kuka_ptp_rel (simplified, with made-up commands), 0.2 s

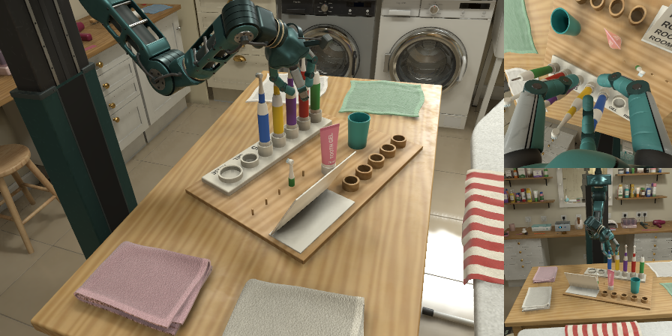R joints 15 39 90 57 -95 132, 614 5 221, 20 31 -93, -50 -78 -37, 33, tips 0 -25 152, 22 12 152, -21 12 153. Torso joints 726. Base. Camera 840 -862 635, -32 75 -58, 94 34 -8

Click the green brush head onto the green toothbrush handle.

PTP_REL {A1 4.69, A2 -2.06, A3 -6.56, A4 4.92, A5 3.10, A6 -9.30}
GRIP(32.7)
